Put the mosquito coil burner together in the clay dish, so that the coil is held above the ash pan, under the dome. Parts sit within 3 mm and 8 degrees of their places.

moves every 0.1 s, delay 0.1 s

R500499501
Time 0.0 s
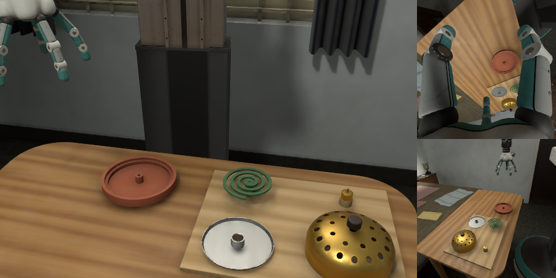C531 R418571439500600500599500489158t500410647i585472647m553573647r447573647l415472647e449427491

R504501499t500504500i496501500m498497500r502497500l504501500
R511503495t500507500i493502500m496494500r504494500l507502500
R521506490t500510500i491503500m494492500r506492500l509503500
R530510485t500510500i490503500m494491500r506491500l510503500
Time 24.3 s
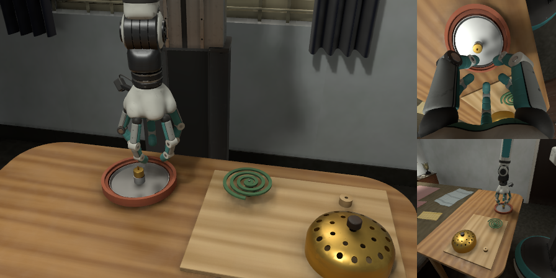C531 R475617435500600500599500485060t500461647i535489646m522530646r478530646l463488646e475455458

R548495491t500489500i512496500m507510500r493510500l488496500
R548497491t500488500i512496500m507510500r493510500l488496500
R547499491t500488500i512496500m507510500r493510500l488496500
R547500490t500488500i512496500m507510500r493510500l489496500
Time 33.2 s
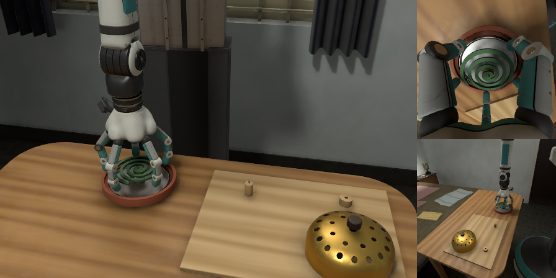C531 R459632438501600499599499485120t500432647i564479647m540555647r460554647l435479646e461468454

hold
R500490501t500504500i497501500m498497500r502498500l504501500
R500480500t500507500i494502500m496494500r504495500l507502500
R504468498t500510500i491503500m494492500r506492500l510503500
R510459496t500509500i489503500m493491500r507491500l511504500
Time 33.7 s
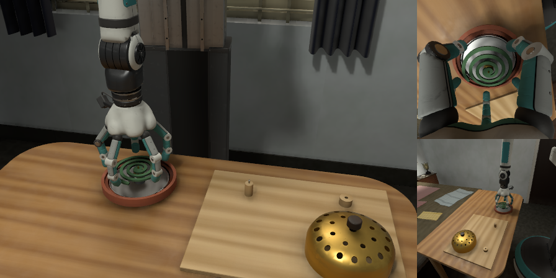C531 R460626437501600499599499485111t500437647i561480647m538552647r463552647l439480646e463461457

R521459489t500507500i489503500m493491500r507490500l511504500
R533466483i489503500m493490500r507490500l511504500
R541475479t500505500i489504500m493490500r507490500l511504500
R545482476t500507500i488504500m493490500r507490500l511504500
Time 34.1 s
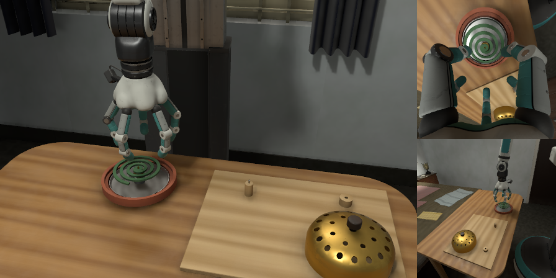C531 R471609431500600499599500485088t500445647i549484647m530541647r470541647l452484646e474449463

R546489476t500510500i488504500m493490500r507490500l511504500
R547494475t500511500i488504500m493490500r507490500l511503500
R547497475t500511500i489504500m493490500r507490500l511503500
R547498476500500500500t500511500i489504500m493490500r507490500l511503500
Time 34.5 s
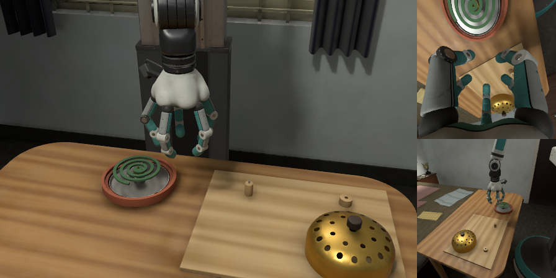C531 R492605420500600500599500485062t500456647i535489647m522530647r478529647l464489647e487451462

R547499476t500511500i494502500m496494500r504495500l510503500
R547499475t500512500i494502500m497496500r504495500l505502500
R547499475t500504499i498500499r502498499l501501499
R547499476t500504498i492502497m495494497r505493497l506502497
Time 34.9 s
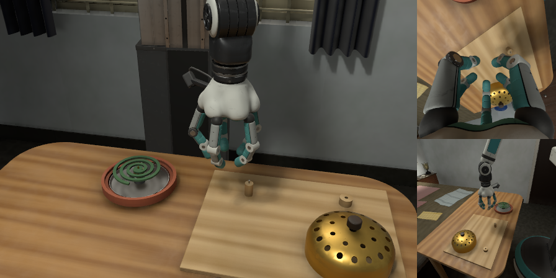C531 R513605409499600500599501485041t500470647i527492647m516522647r484522647l474491647e499457461

R547499476500500499500t500502500i498500500m499499500r501499500l501500500
R547499475t500501500i499500500m499499499r501499500
R547499475t500503499i497501499m498497499r502497499l503501499
R547499476t500507497i490503496m494491496r506492496l509503496
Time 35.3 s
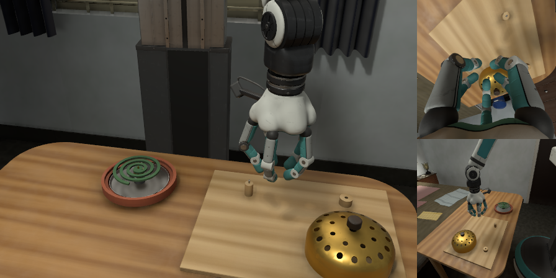C531 R535605397500600500599500485035t500472646i524492646m514520646r486519646l475492646e509468460

R547501476t500508497i489504495m493490495r507491495l511504495
R545504476r505493496
R537509481t500497503i507498504m505507504r495507504l494498504
R527513486i510497505r493509505
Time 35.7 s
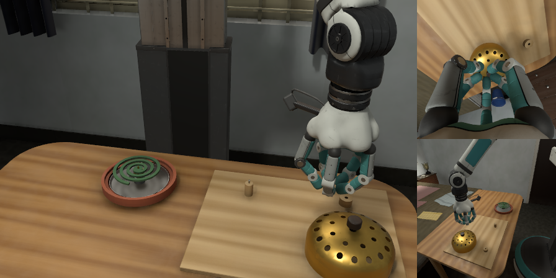C531 R553607387500600500599501485016t500479643i514495642m508511642r492511642l485495642e516481459

R514513492
R505511498
R500506501
hold
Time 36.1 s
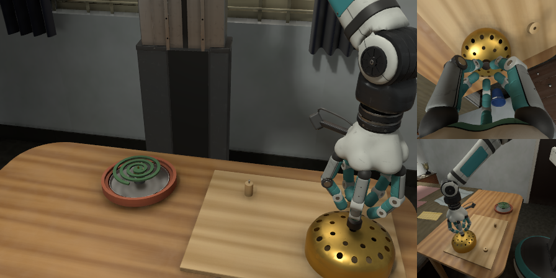C531 R561613383500600500599500485034t500475647i523492647m515520647r486520647l477493647e519495458

R499499501500500500500
hold
hold
hold
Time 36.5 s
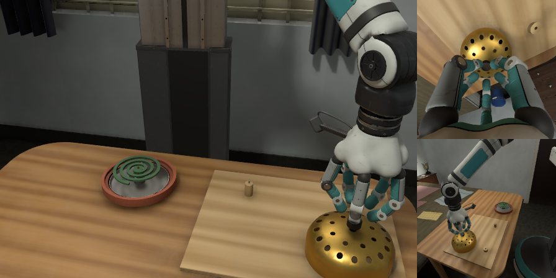C531 R561613383500600500599500485034t500475647i524492647m515520647r485520647l477492647e519495458

hold
R499497501
hold
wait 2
R498504502
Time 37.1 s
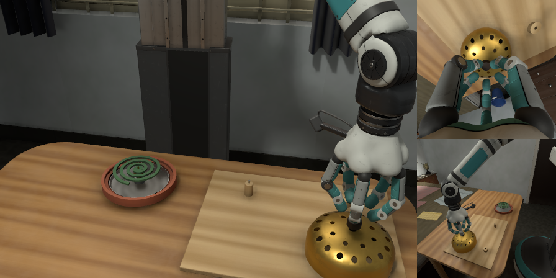C531 R561613383500600500599500485034t500475647i524492647m515520647r485520647l477492647e519495458

R498510502
R498514501
R499514501
R499511502
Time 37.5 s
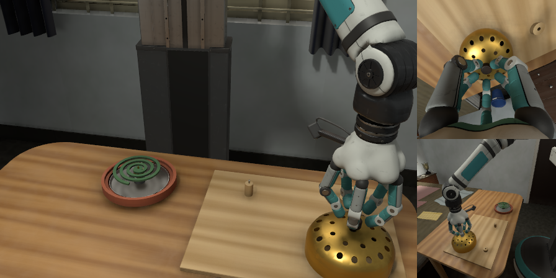C531 R561618383500600501599500485034t500475647i524492647m515520647r485520647l477492647e519501458

R499507502
R499503501
hold
hold
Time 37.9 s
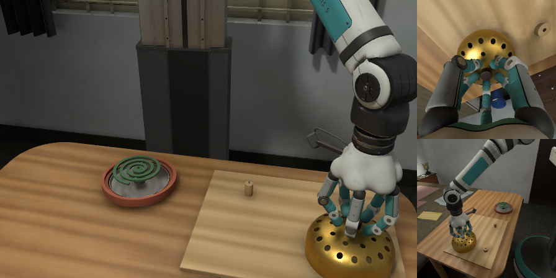C531 R561621383500600500599500485034t500475647i524492647m515520647r485520647l477492647e518503458

hold
Rt500504500i496501500m498497500r502497500l504501500
Rt500506500i495502500m497496500r503496500l505502500
Ri495502500m496495500r503496500l505502500
Rt500506500i494502500m496495500r503495500l506502500
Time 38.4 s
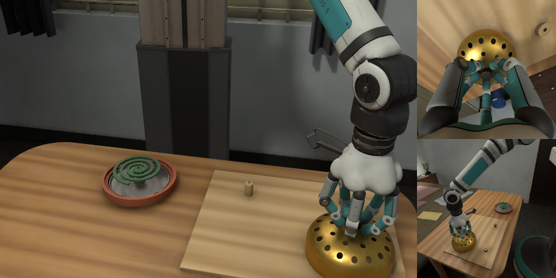C531 R561621383500600500599500485027t500479647i521493647m513518647r487518647l480493647e518503458

Rt500506500i494502500m496495500r503495500l506502500
Rt500506500i494502500m496495500r502497500l504501500
R499499502t500504498i494502497m496494497r504495497l507502497
Rt500512492i483505489m489485489r511485489l518506489
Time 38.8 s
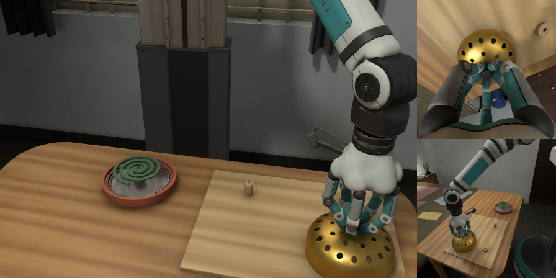C531 R561621383500600500599500485020t500483648i517495648m511515649r489515648l482494648e518503458

Rt500519487i474508481m483477480r517477481l528509480
Rt500516490i478507485m486481484r514481485l523508484
R499494501t500515491i480507487m487482486r513482487l522507486
R499486501
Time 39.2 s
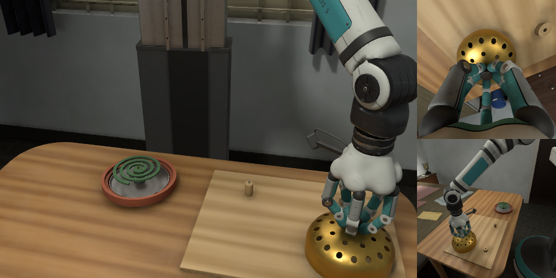C531 R561621383500600500599500485018t500484646i516495647m510514647r490514647l484495647e519502458

R495476503499500500500t500516491i479507486m486481485r514481486l523507485
R488466507t500518489i476508483m484479482r515479483l525508482
R478463513t500519488i474508481m483477480r517477481l528509480
R466469519t500520487i473509480m482476479r517476480l529510479
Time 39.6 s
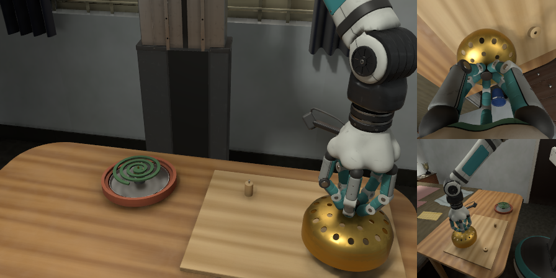C531 R556609386500600499599500485018t500484646i515495646m510514647r490514647l484495647e517484458

R457478524
R454486526
R453492526
R452496526
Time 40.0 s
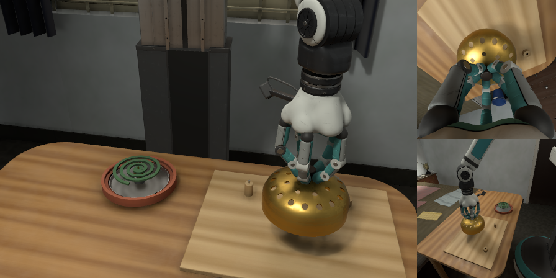C531 R536602396500600499599500485018t500484646i515496646m509514647r489514647l484495647e508464461

R452497527
R452498527
R452498527
R453498526
